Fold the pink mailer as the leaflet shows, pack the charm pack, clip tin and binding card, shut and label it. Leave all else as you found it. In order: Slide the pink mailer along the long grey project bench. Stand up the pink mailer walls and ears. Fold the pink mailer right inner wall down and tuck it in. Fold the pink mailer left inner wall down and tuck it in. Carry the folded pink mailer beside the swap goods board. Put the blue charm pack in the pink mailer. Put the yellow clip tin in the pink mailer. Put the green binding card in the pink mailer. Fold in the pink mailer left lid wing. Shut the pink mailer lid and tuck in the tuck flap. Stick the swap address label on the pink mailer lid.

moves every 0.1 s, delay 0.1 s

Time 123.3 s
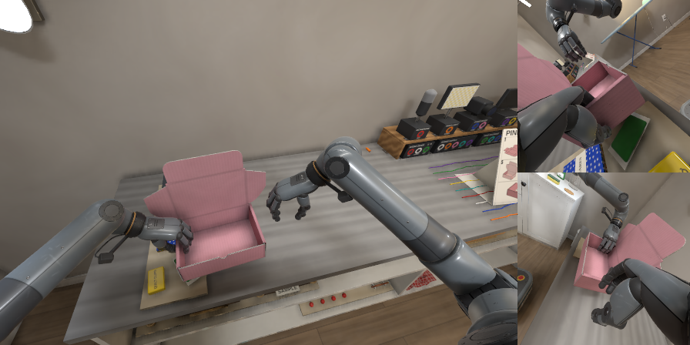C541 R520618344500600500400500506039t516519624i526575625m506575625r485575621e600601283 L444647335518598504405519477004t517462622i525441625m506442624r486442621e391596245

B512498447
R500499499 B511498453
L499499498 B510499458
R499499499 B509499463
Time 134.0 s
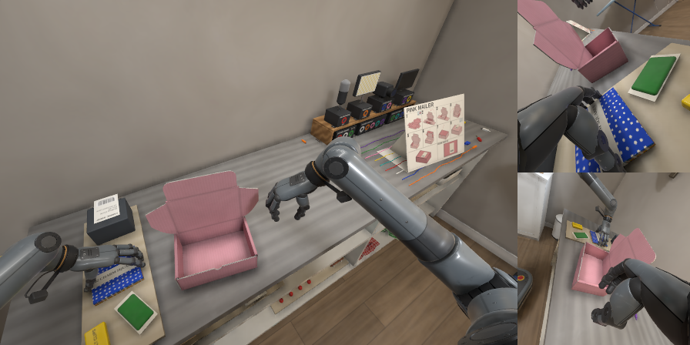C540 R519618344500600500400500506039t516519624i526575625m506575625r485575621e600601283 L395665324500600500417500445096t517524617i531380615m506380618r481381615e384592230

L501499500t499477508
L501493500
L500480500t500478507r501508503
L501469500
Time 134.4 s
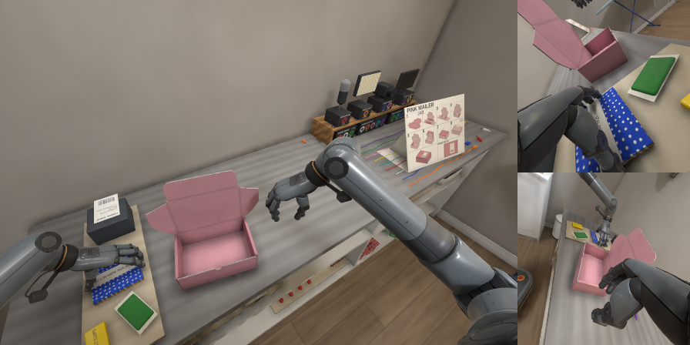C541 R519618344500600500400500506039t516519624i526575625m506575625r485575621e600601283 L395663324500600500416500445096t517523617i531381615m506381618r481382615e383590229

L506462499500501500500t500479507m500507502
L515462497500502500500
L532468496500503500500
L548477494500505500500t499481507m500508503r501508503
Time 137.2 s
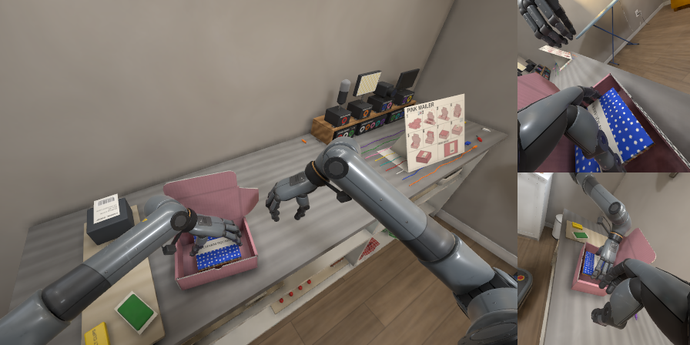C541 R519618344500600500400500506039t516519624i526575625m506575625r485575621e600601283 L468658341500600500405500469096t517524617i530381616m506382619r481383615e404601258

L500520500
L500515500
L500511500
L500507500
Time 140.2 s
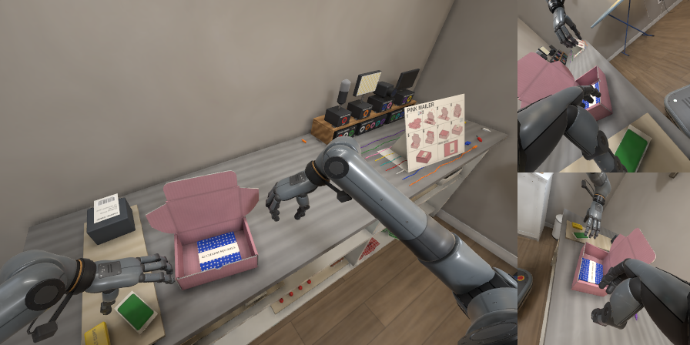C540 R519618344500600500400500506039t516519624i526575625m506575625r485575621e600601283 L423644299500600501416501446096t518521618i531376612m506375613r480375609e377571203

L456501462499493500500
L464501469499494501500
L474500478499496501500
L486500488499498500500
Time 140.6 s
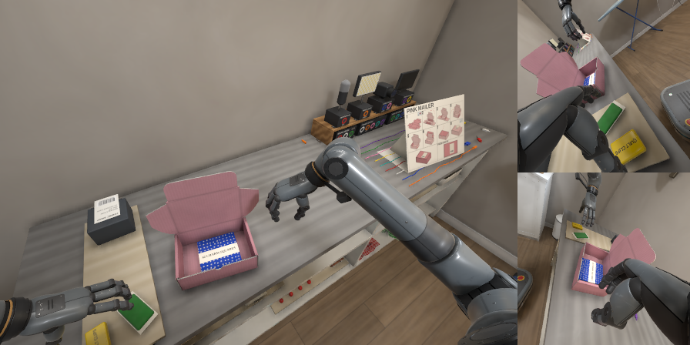C540 R519618344500600500400500506039t516519624i526575625m506575625r485575621e600601283 L407645284500600501422500438096t518521618i531376612m506375613r480375609e378551195

hold
hold
hold
hold
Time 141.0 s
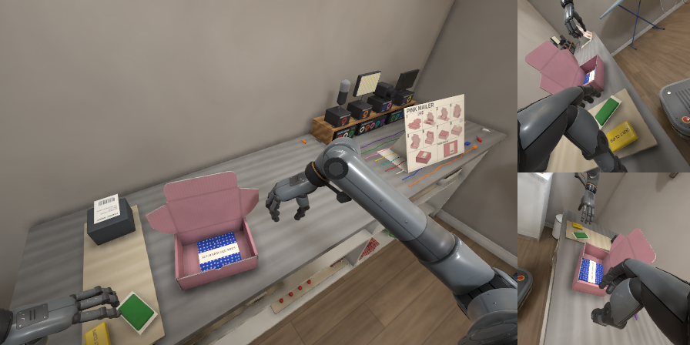C541 R519618344500600500400500506039t516519624i526575625m506575625r485575621e600601283 L404645282500600500422500437096t518521618i531376612m506375613r480375609e378550194

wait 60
L500501500t499504499i499505503m500505503r501505504
L500503500t499492504i499510507m500511507r501510507
L500505500t499490505i499511508m500512508r501512508
L501507500t500492503i499510507m500512507r501513508
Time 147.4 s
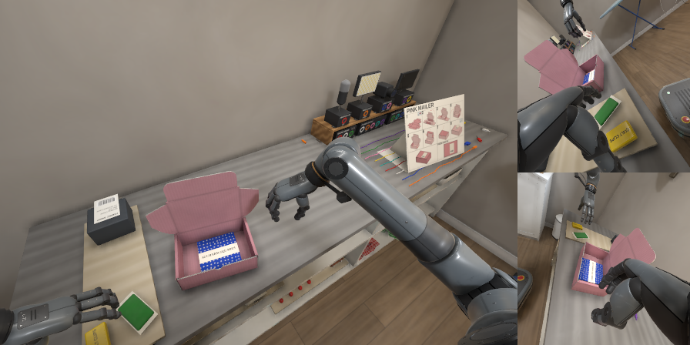C541 R519618344500600500400500506039t516519624i526575625m506575625r485575621e600601283 L404646282500600500422500437096t517520619i530383616m506382618r481382614e378552194

L501508500500501500500t500499500i499512506m500511505r501512505
L501508499t500497501i499513505m500511503r501512503
L501507499t500500501i499512503m500510502r501511501
L501507500t500496502m500510501r501512500
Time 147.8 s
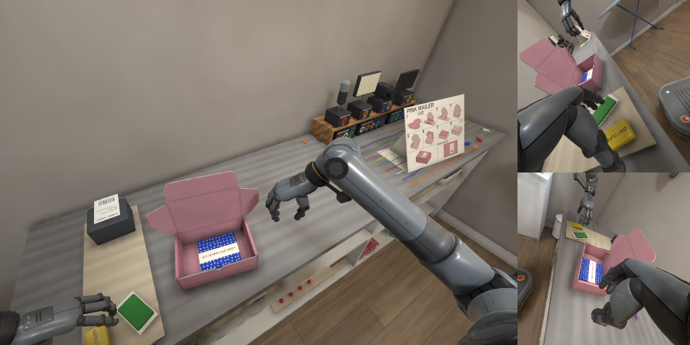C541 R519618344500600500400500506039t516519624i526575625m506575625r485575621e600601283 L405649282500600500422500438096t517514621i529397624m506396624r482397621e378555194

L500507500t500491502i499509500m500513500r501512500
L500507500500501500500t500489502i499512500m500512500r501512500
L501507499t500491501i499511500m500510500r501506500
L501507500t500490500i500505500m500505500r500504500
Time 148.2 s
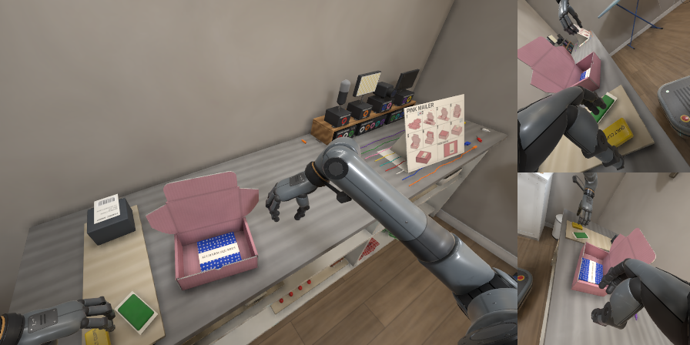C541 R519618344500600500400500506039t516519624i526575625m506575625r485575621e600601283 L405652282500600500421500439077t517504624i527411625m506411625r484412621e378559194

L501507500t500491500m500501500
L501507500t500496500i500503500m500502500
L500508500500501500500i500501500m500501500
L500510500t500497500
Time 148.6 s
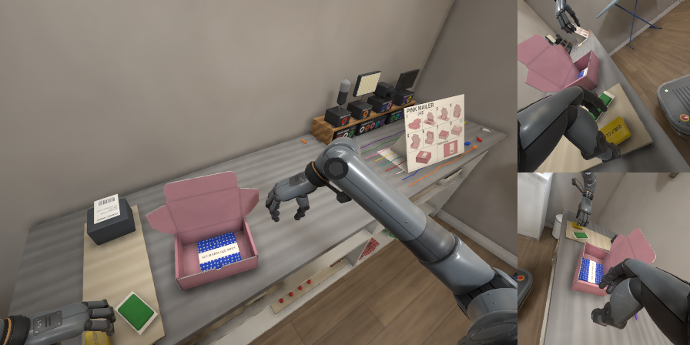C541 R519618344500600500400500506039t516519624i526575625m506575625r485575621e600601283 L405655282500600500421500439064t517496624i527415625m506414625r484414621e378562194

L500513500t500494500i500502500m500501500
L501515499t500499500i500499500m500499500
L500513500t500499500i500501500m500501500
L500510500i500499500m500499500
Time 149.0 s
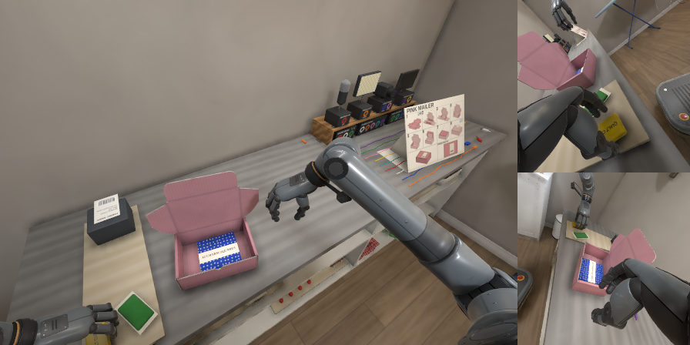C541 R519618344500600500400500506039t516519624i526575625m506575625r485575621e600601283 L405661282500600500420500439061t517493624i527416625m506415625r484414621e379568194

hold
L500502500
hold
hold
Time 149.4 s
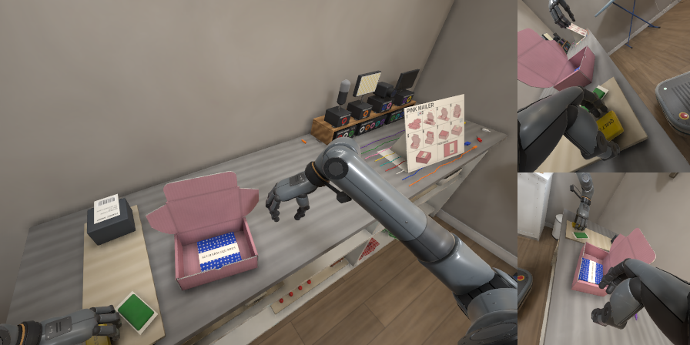C541 R519618344500600500400500506039t516519624i526575625m506575625r485575621e600601283 L405663282500600500421500439061t517492624i527415625m506414625r484414621e379569194

L500500500t500498500i500503500m500503500r500503500
L500501500t500493500i499508500m500508500r501509500
Lt499489500i499512500m500512500r501512500
L500501500t499489500i499512500m500512500r501512500
L500501500t500490500i499511500m500512500r501511500
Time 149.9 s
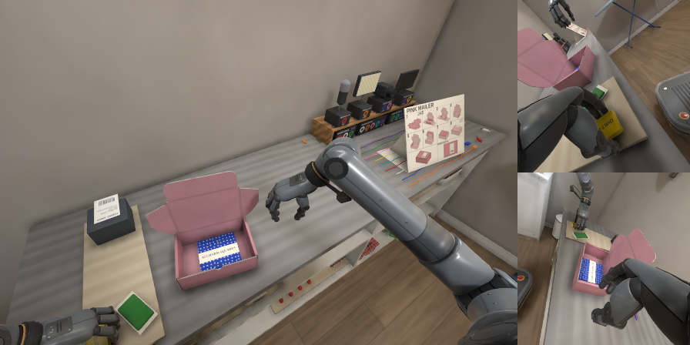C541 R519618344500600500400500506039t516519624i526575625m506575625r485575621e600601283 L405663282500600500421500439044t517485624i526424625m506423625r485424621e379570194

Lt500501500i500501500m500500499r500501500
Lt501493499i500502499m500500499r500501500
Lt501485497i500505498m500500498r500502499
L500498499t501482496i499509498m500503499r500502499
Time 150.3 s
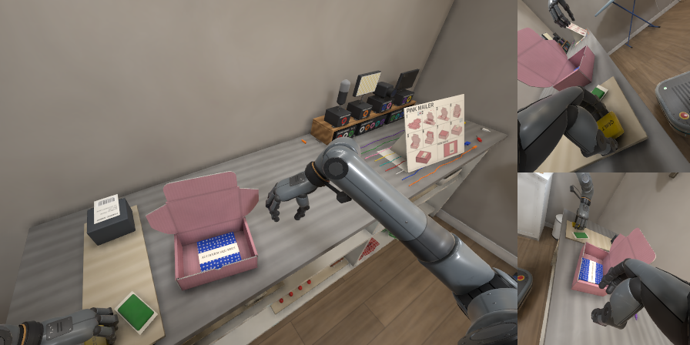C541 R519618344500600500400500506039t516519624i526575625m506575625r485575621e600601283 L405663282500600500420500439041t517484624i526427625m506426624r485427621e379570194

L500494500t501483497m500504499
L500485500t501483497i499511498m500506499
L500476500
L501467502e496468502
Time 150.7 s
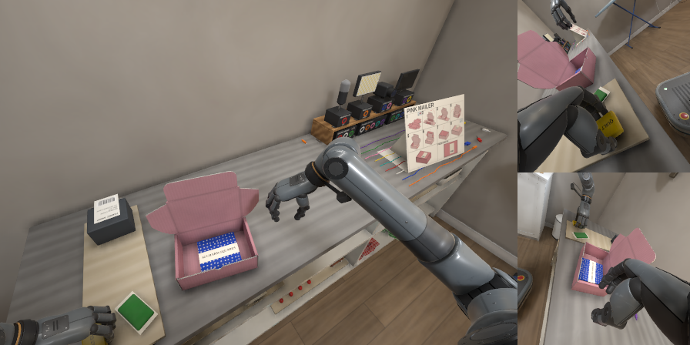C541 R519618344500600500400500506039t516519624i526575625m506575625r485575621e600601283 L405658282500600500421500439040t517483623i526427625m506426624r485427621e378564194

L503464507500501500500e496470506
L510470521500503500500
L517480536500505500500
L522487547500506500500
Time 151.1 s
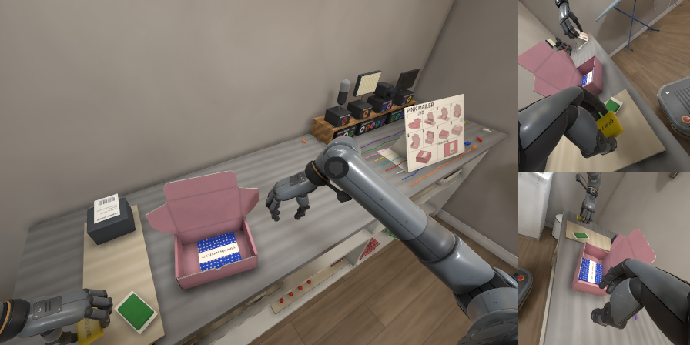C540 R519618344500600500400500506039t516519624i526575625m506575625r485575621e600601284 L409645291500600500418500442040t517483623i526427625m506427624r485427621e376561199

L523491553500507500500
L525492554500507500500
L528492553501507500500
L534493547501507500500
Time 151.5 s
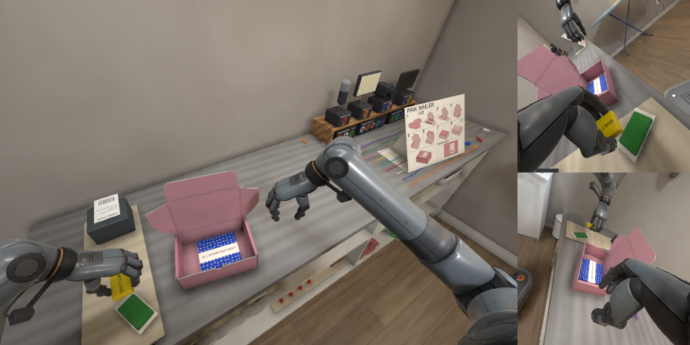C541 R519618344500600500400500506039t516519624i526575625m506575625r485575621e600601283 L419642313500600499413500451040t517483623i526427625m506427624r485427621e378580219

L540496539501507500500
L547499531501507500500
L552500526501507500500
L555501524501507500500
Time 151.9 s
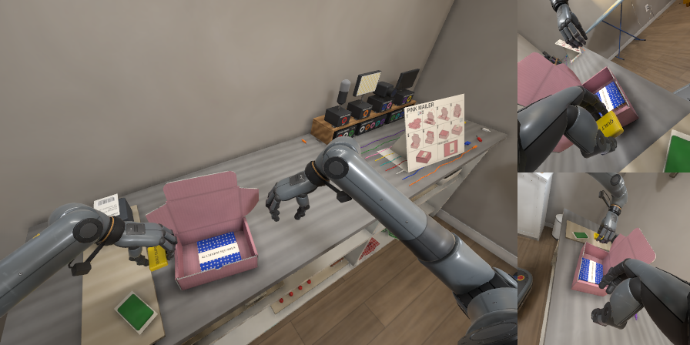C541 R519618344500600500400500506039t516519624i526575625m506575625r485575621e600601283 L439641327500600500408500461040t517483623i526427625m506427624r485427621e384589238

L553502522500507500500
L543501518500506500500
L530500513501504500500
L516500506
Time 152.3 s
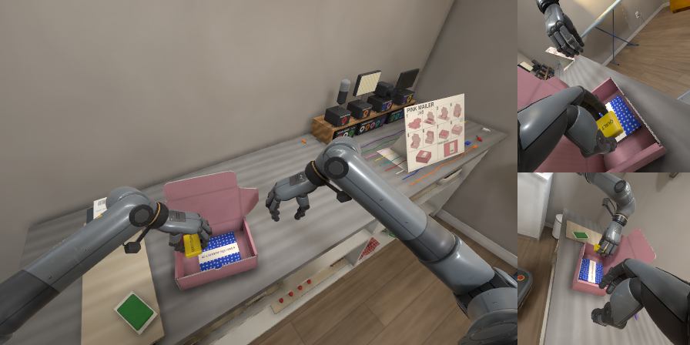C541 R519618344500600500400500506039t516519624i526575625m506575625r485575621e600601283 L457642335499600499405499469040t517483623i526427625m506427624r485427621e393593252

L505500501t500483497
hold
hold
L501505501
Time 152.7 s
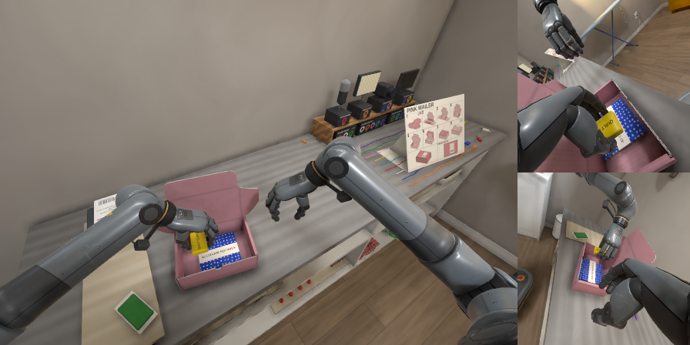C540 R519618344500600500400500506039t516519624i526575625m506575625r485575621e600601283 L459642336500600500405500469040t516483623i526427625m506427624r485426621e394594253

L503512502
L504520502
L503525502
L501528501
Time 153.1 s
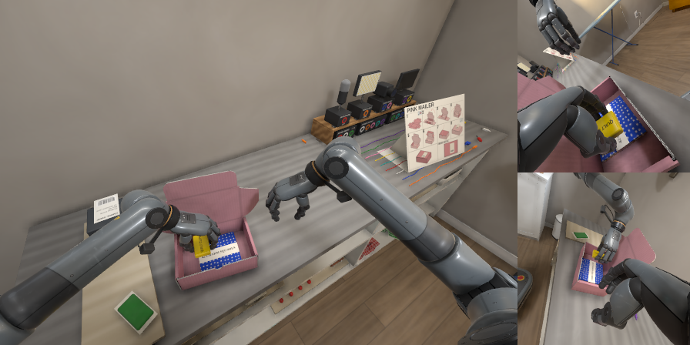C541 R519618344500600500400500506039t516519624i526575625m506575625r485575621e600601283 L460650337500600500405500469040t516483623i526427625m506427624r485426621e396596254

L500527500
L500522499
L500516500
L500511500
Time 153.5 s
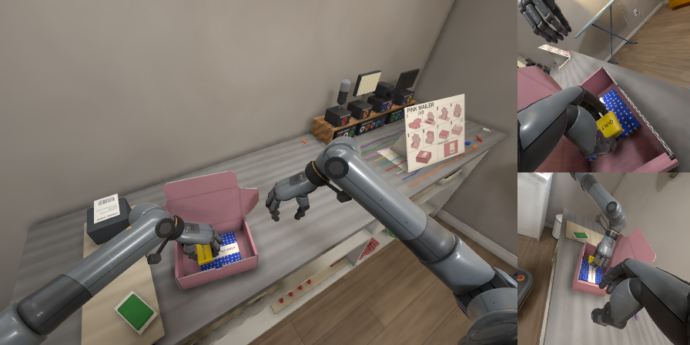C541 R519618344500600500400500506039t516519624i526575625m506575625r485575621e600601283 L460659337500600500405500469040t516483623i526427625m506427624r485426621e399599253

L500507499
L500503500
L500501500
hold
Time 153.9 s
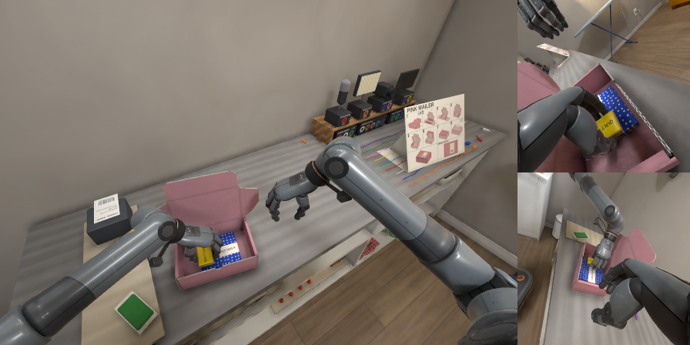C541 R519618344500600500400500506039t516519624i526575625m506575625r485575621e600601283 L460661337500600500405500469040t516483623i526427625m506427624r485426621e399600253

hold
Lt500491499i500505499m500503500r500501500
L500498500t499500500i500501500m500501500r500501500
Lt500501500i500499500m500499500r500499500
L500498500t500501500i500498500m500498500r500498500
L500498500t500501500i500497500m500497500r500497500
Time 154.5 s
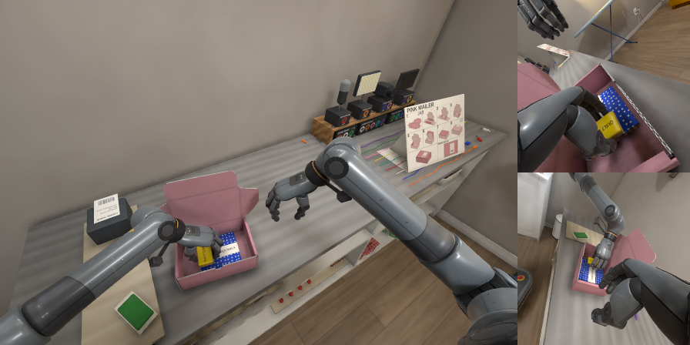C541 R519618344500600500400500506039t516519624i526575625m506575625r485575621e600601283 L460661337500600500405500469044t516486624i526426625m506425625r485425621e399600253

L500497500t500502500i500497500m500497500r500497500
L500491500t501506500i501492500m500492500r499492500
L500484499t501504500
L500474499500501500500
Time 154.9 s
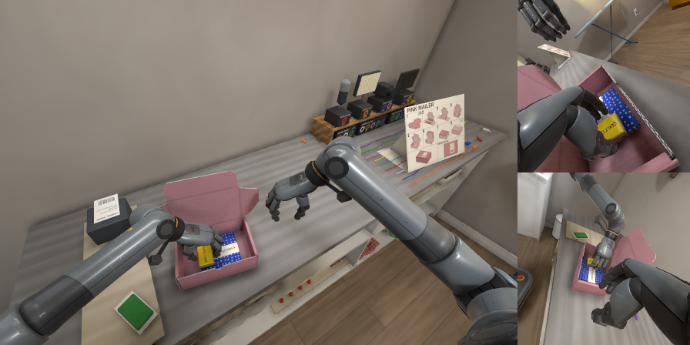C541 R519618344500600500400500506039t516519624i526575625m506575625r485575621e600601283 L460657337500600500405500469055t517490624i527418625m506418625r484418621e398599253

L498467499500500500500
L490467496500497500500
L479473491499492500500
L464484484499487499500e476488470
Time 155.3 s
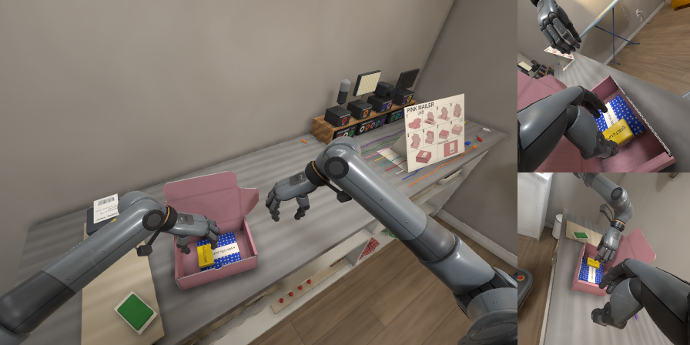C541 R519618344500600500400500506039t516519624i526575625m506575625r485575621e600601283 L455644335500600500407500464057t517490624i527417625m506417625r484417621e392595250

L452492479500483499500
L447497477500481500500
L448498476500481500500
L454500471500480500500
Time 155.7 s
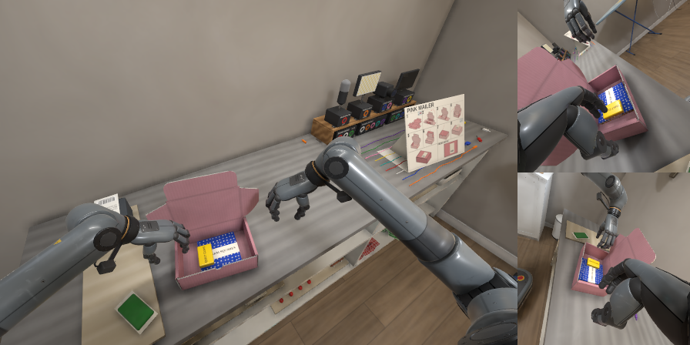C540 R519618344500600500400500506039t516519624i526575625m506575625r485575621e600601283 L435642326500600500419500441057t517490624i527417625m506417625r484417621e382589231

L462503464500480500500
L474505455499481500500
L485507450499482500500
L493507457500485500500
